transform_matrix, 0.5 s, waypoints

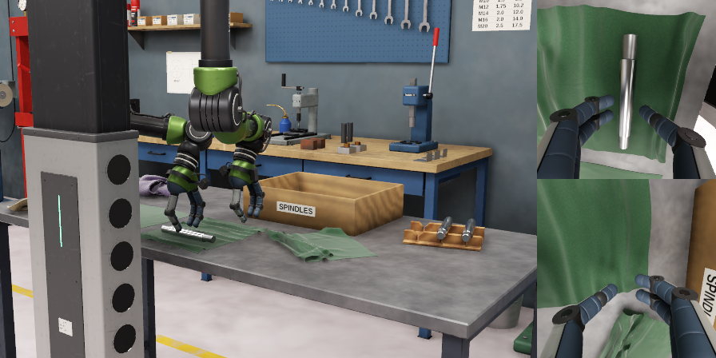R 353 -90 52, 19 0 -98, 98 -2 19, 23, tips 0 -21 146, 12 20 147, -12 20 146. L 207 3 40, 8 0 -100, -100 4 -8, 34, tips 0 26 145, 12 -25 147, -12 -25 147. Base. Camera -1036 -1194 458, 79 59 -17, 60 -80 0
right matrix: 0.016 0.982 0.189 0.353 1.000 -0.016 -0.001 -0.090 0.002 0.189 -0.982 0.052; gripper: 0.023; thumb: 0.000 -0.021 0.146; index: 0.012 0.020 0.147; middle: -0.012 0.020 0.146
left matrix: -0.039 -0.996 0.076 0.207 -0.999 0.039 -0.003 0.003 0.000 -0.076 -0.997 0.040; gripper: 0.034; thumb: 0.000 0.026 0.145; index: 0.012 -0.025 0.147; middle: -0.012 -0.025 0.147
base: 0.000 0.000 0.000

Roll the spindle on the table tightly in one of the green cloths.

right matrix: 0.025 0.985 0.172 0.290 1.000 -0.025 -0.003 -0.121 0.001 0.172 -0.985 0.054; gripper: 0.020; thumb: 0.000 -0.019 0.145; index: 0.012 0.018 0.147; middle: -0.012 0.019 0.146
left matrix: -0.039 -0.995 0.087 0.194 -0.999 0.039 -0.005 0.031 0.002 -0.087 -0.996 0.048; gripper: 0.017; thumb: 0.000 0.015 0.143; index: 0.012 -0.015 0.145; middle: -0.012 -0.014 0.145
